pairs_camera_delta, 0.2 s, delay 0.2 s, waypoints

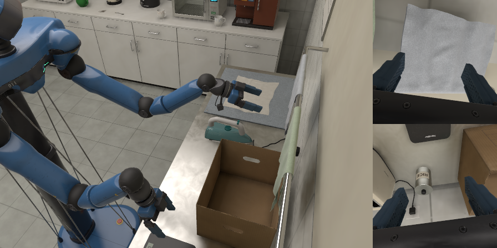R -71 333 983, 43 73 53, 29 -67 68, 94. L 292 -97 1166, 95 31 10, 16 -70 69, 94. Camera 1256, -4 -73 -68

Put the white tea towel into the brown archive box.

R: position x=+0 y=+0 z=+0 rotation rx=-0.5 ry=+0.2 rz=+0.6 | L: position x=+33 y=-47 z=-59 rotation rx=-3.0 ry=+7.7 rz=-12.1
